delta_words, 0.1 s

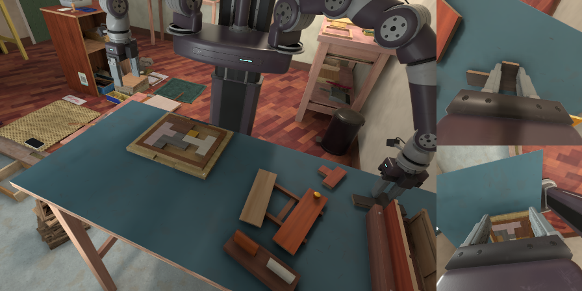R -287 367 774, 0 100 0, 39 0 92, 81. L 546 531 449, -1 100 0, 97 1 -23, 34. Base. Camera 1372, 5 64 76, 100 -8 0

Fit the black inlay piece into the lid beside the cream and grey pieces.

L up 14 close 10 B500500500
